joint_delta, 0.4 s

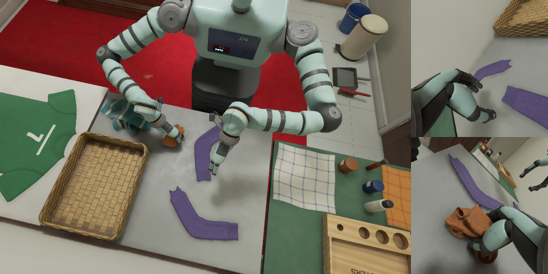R joints 38 60 -39 118 93 -68 1, 429 -162 14, 1 0 -100, 35 94 0, 15, tips 13 26 102, 18 52 104, 4 56 104. L joints 84 42 -66 107 79 -98 103, 536 29 132, 0 0 -100, -99 17 0, 50, tips 13 -8 105, 17 -71 105, 3 -71 106. Torso joints 202. Base. Camera 798 -2 883, -42 -3 -91, -20 98 6

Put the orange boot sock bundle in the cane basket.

R501502501502502499501497t500500501i499498500m500497500 Lt500500500i500500500m500500500 B500500500
